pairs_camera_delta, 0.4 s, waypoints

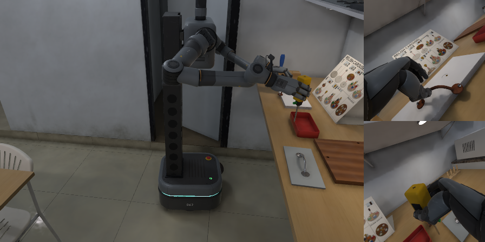R 514 -132 1143, 79 25 55, 45 37 -81, 36, tips 24 19 124, 26 72 125, 6 70 124, -14 68 121. L 672 -246 1733, 45 88 15, -71 25 66, 26, tips 17 -26 124, 25 -68 124, 6 -68 124, -13 -40 67. Base. Camera 702, -1 -88 -48

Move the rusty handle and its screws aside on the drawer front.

R: position x=-2 y=-1 z=+0 grip=-15 thumb thumb_x=+1 thumb_y=+30 thumb_z=-8 index index_x=-1 index_y=-18 index_z=-4 middle middle_x=+0 middle_y=-7 middle_z=-2 ring ring_x=+0 ring_y=-4 ring_z=-2 | L: position x=+9 y=+35 z=+13 rotation rx=+0.0 ry=-0.4 rz=-0.2 grip=+1 thumb thumb_x=+0 thumb_y=+0 thumb_z=+0 index index_x=+0 index_y=-1 index_z=+0 middle middle_x=+0 middle_y=+0 middle_z=+0 ring ring_x=+0 ring_y=+0 ring_z=+0 | base forward=+0 left=+0 turn_left=+0.0
